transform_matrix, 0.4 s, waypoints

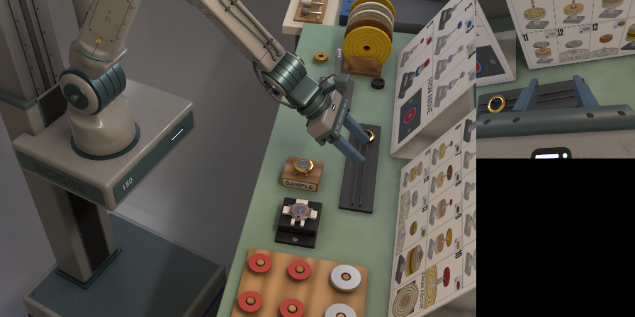R 637 141 992, 73 16 -67, 21 -98 0, 54. Camera 904 -754 1823, -39 62 -69, 86 51 -2
matrix: 0.654 0.212 0.727 0.637 0.142 -0.977 0.157 0.141 0.743 0.001 -0.669 0.992; gripper: 0.054

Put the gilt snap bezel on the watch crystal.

matrix: 0.605 0.424 0.674 0.603 0.282 -0.906 0.316 0.277 0.744 -0.001 -0.668 0.947
